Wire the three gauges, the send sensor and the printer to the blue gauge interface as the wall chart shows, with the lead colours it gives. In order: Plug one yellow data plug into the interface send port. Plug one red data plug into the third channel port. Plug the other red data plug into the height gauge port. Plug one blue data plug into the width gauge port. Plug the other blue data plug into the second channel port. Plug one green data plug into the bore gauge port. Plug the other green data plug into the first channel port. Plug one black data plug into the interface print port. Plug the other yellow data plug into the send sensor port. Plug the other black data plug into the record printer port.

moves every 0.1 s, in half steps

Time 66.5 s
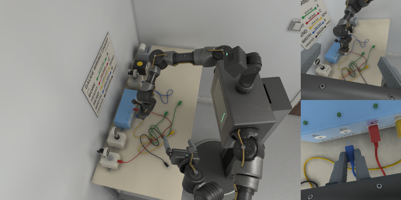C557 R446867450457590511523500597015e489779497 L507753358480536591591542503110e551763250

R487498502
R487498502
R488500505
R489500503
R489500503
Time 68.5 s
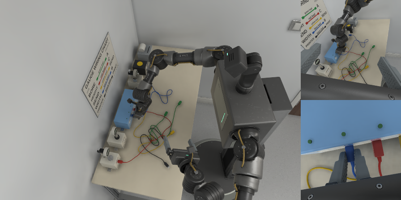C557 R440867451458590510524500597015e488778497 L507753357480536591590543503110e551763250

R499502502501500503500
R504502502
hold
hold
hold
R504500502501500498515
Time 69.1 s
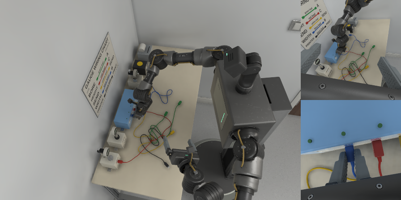C557 R440867451457589510524500597015e489778497 L507753357480536591591542503110e551763250

hold
hold
hold
hold
hold
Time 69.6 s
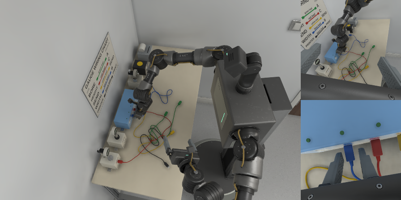C557 R441867452457590511524500597030e489778497 L507753358480536591590542503110e551763250

R505490498
R513470496
R523452494495506502500
R528442494486516506500
R533446497477526506500
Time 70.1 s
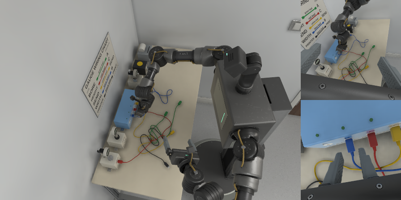C557 R445858450456589508530506595030e489775500 L507753357480536591591542503110e551763250

R538456500468534506500
R546470504467538503500e515488544
R550480508468542501500e512480538
R552486509470542498500e508474527
R553492510473542495500e505474521
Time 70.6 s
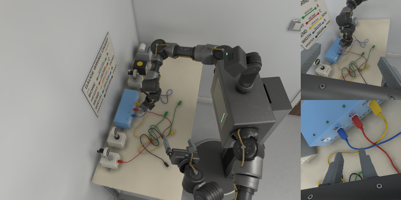C557 R457851452455589499559530575030e492771510 L507753358480536591590542503110e551763250

R552496509477542492500e500472513
R550498508480540492500e496470503
R547498509483540489500e492466494
R547498509488540489500e485462485
R547498509491540486500e482456475
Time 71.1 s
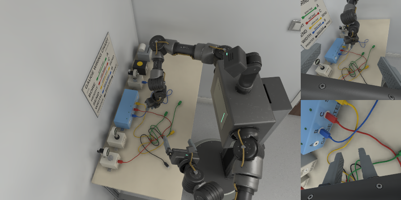C557 R469851454462592499582534546030e491763511 L507753358480536591591542503110e551763250

R547500509492540485500e484458471
R546500511495542484500e483456464
R549502510500544482500e479462453
R549504510504546480500e479462446
R551506511509548478500e479472441
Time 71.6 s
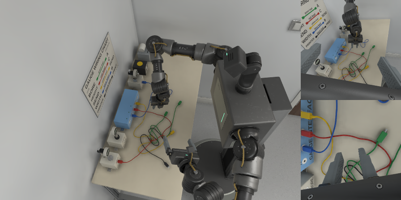C557 R481851456477597509597522512030e486753501 L507753358480536591590542503110e551763250

R551510511513550475500e481478438
R552510509517550475500e481484429
R548512507522550475500e483494433
R545516508526548475500e484512431
R541524508531548476500e487516421
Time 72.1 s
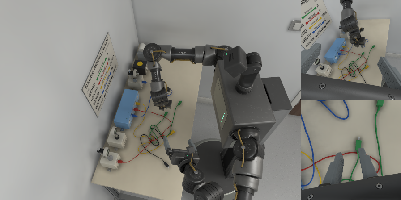C557 R492855458505595530596503473030e482751486 L507753358480536591591542503110e551763250

R529532506532546478500e489528417
R514536503527536483500
R506534501516520490500
R502526501506508497500
hold
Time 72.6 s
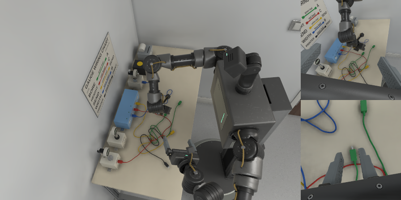C557 R495862459522588542588500453030e481758473 L507753357480536591591542503110e551764250

hold
hold
hold
R499522497501502498500
R498542495501504498500
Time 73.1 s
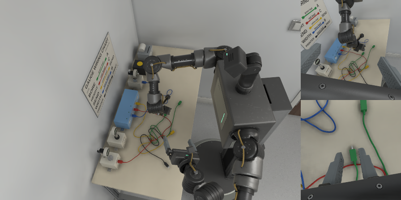C557 R495863459522588542588500453030e481760472 L507753357480536591590542503110e551763250

R500558496500504500500
R499556497
R500550500
R500538500
R500524500500500500500
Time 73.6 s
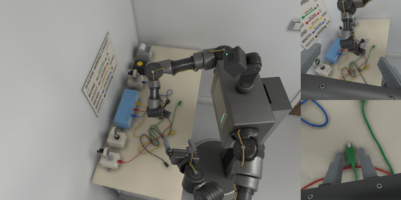C557 R495877458524588542587500451030e482770470 L507753358480536591591542503110e551763250

R498514499
R500508500
hold
hold
R500498500500500500470
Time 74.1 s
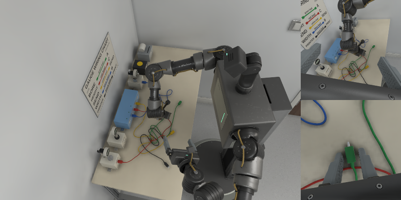C557 R495878458524588542587500451030e483772469 L507753358480536591591542503110e551764250

hold
hold
hold
hold
hold
R500478500
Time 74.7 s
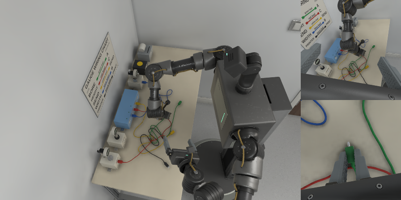C557 R495878458524588542587500451015e483772469 L507753358480536591591542503110e551764250

R500454500499500502500e492458507
R500434500491492504500
R497426496483482507500
R487430486473470513500
R475442475468462517500
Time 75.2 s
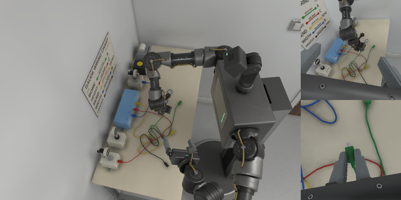C557 R493862456512594532593500464015e481757477 L507753358480536591590542503110e551763250

R463454463468456522500
R454462454469454524500
R449468446471454525500
R447472445475452525500
R444476443479450527500e502482513
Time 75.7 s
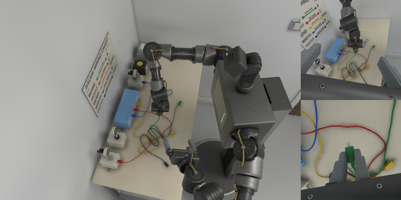C557 R482853444484598508599516502015e482748485 L507753358480536591591542503110e551763250

R440480442483450527500e502486505
R436486437490448528500
R436492433494448529500
R434496432499450527500
R436502433503450524500
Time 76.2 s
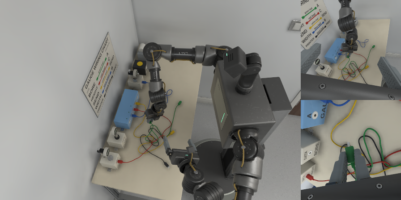C557 R466851428463592491583538540015e482747483 L507753358480536591591542503110e551764250

R435508434508450524500
R435512434513452523500e495534466
R436520433517454520500
R434526432521454520500
R433534433525452517500e502544436
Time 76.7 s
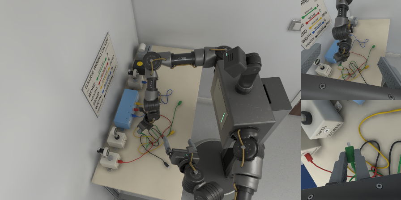C557 R450855412452586485553542574015e481754473 L507753358480536591591542503110e551764250

R436538437529454518500e504548432
R440546451531456514500e508552434
R444550464530460511500e510550438
R456546484522474505500e510548464
R472534497510488503500e507542490
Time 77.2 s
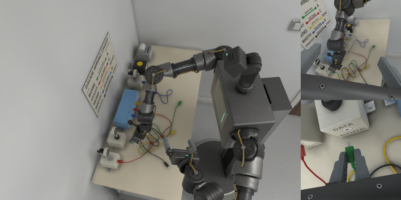C557 R437865403448585489524526594015e482765459 L507753357480536591591542503110e551763250

R487520504e504530505
R495508504e502514505
R501500503500500500500e501506503
Re500502500
R501500498
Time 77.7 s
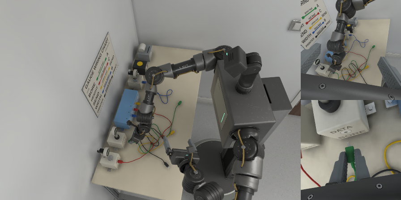C557 R436867404448585489523526594015e483769460 L507753358480536591590542503110e551763250

hold
hold
R499500502
R496500503
R492500503
R487500502
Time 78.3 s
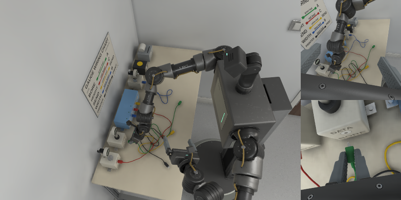C557 R435867404448585489523526594015e483769459 L507753358480536591591542503110e551764250

R487500502
R487500502
R487500502
R487498502
R489498503
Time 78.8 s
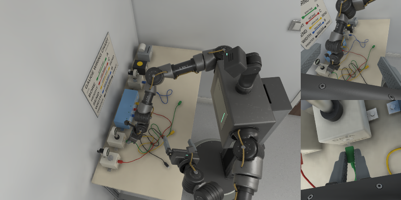C557 R432867404448585489523526594015e483769459 L507753358480536591591542503110e551764250

R489500503
R487500504
R485500503
R485502503
R482502504
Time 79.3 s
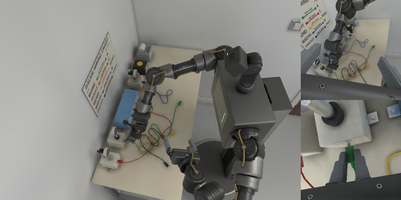C557 R430867405449585489523526594015e483770459 L507753358480536591590543503110e551764250

R479502505
R475502505
R472502506
R472502506
R496502500500500500500
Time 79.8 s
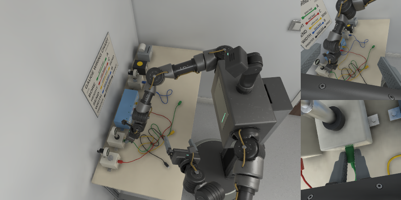C557 R429867405450586489523526594015e483770459 L508753358480536591590543503110e551764250

R496502500501500503500
hold
R496502500499500502500
hold
hold
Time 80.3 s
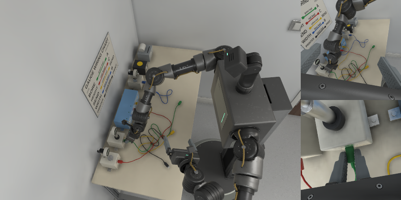C557 R429867405449585489523526594015e483770459 L507753358480536591590543503110e551764250

R498502499
R503502499
hold
R503502499500500500500
hold
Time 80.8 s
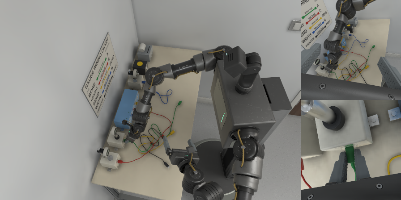C557 R429867405448585489523526594015e483770459 L507753358480536591591542503110e551764250

R503502499500500500500
hold
hold
R503500499500500500515
hold
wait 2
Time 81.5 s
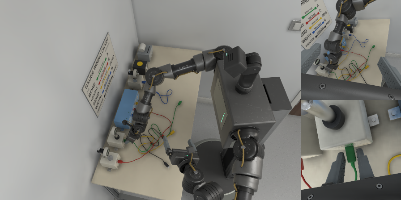C557 R429867405448585490523526594030e483770459 L507753358480536591591542503110e551764250

hold
hold
R505490503
R516474504
R530454507496504498500
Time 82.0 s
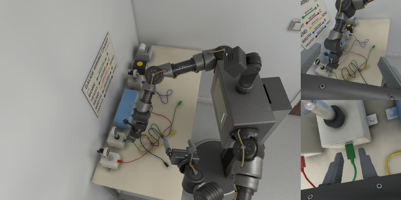C557 R431864405448585490523526594030e483768460 L507753357480536591591542503110e551764250

R544438512490512497500
R556440527482522495500
R570454543476532494500e496474577
R578472559473538491500e501488584
R580482567474540489500e506498582
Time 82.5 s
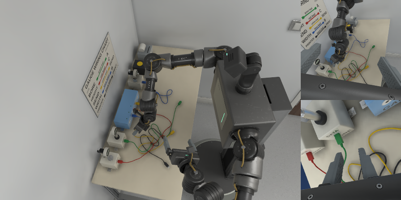C557 R446852414449585487545539580030e481761476 L507753358480536591591542503110e551764250

R579490569476540485500e509500577
R577496568479540484500
R575496564481540485500
R573498563483540484500
R573498563486540484500
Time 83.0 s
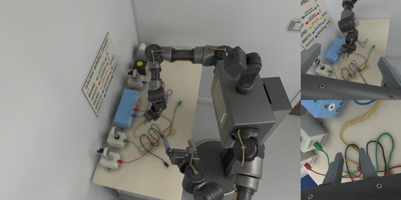C557 R465851430455588488572544553030e484762493 L507753358480536591591542503110e551764250

R570500561489538483500
R570500561491538482500
R569502559494540481500e504490522
R570502559495542479500e505484516
R571502562499542477500e502468510
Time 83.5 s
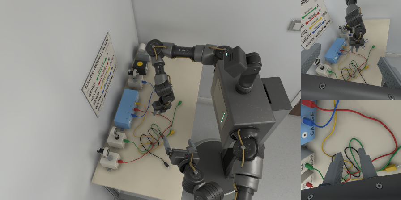C557 R481851445466594494591535523030e486760500 L507753358480536591591542503110e551764250

R576502567501544476500e499462506
R577502568505548473500e501468503
R579506569509550473500
R579506569515550472500e497488501
R579510569518548471500e497482492
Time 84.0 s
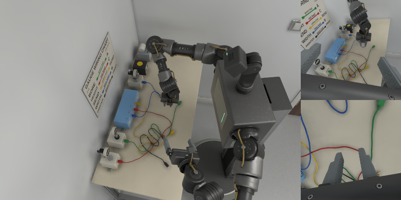C557 R500852461487599510598514486030e486754502 L507753358480536591590542503110e551763250

R574510566519548472500e494478490
R573510563523546474500e496492491
R571512562527546474500
R567522558529544475500
R557536550531544476500
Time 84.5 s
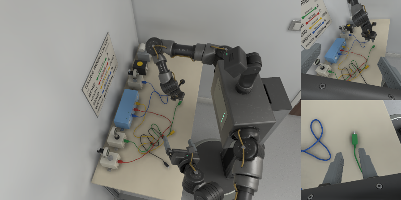C557 R517856476516594529587500451030e486754500 L507753358480536591590542503110e551764250

R542540536528534481500
R522538518517520489500
R506528505507508495500
hold
R500504500
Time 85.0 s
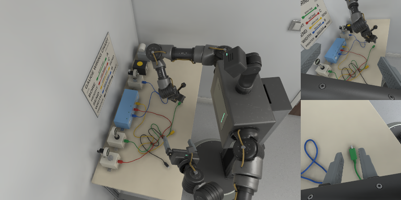C557 R521862479527589536580500440030e486763498 L507753358480536591591542503110e551764250

hold
hold
R499520497500498500500
R499542497500496500500
R499558497
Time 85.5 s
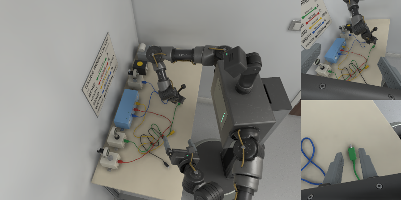C557 R521868479527589537581500442030e486766497 L507753357480536591591542503110e551764250

R500556500
R500550500
R500538500
R500524500
R500514500
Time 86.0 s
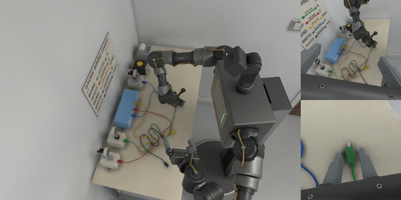C557 R521877479526589537581500442030e487775495 L507753358480536591591542503110e551764250

hold
hold
hold
R500500500500500500470
hold
hold
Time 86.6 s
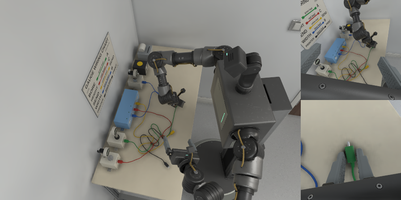C557 R521878479526589537581500442016e487775495 L507753358480536591591542503110e551764250

hold
hold
hold
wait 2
R502476501e494478499
R502452501499498502500
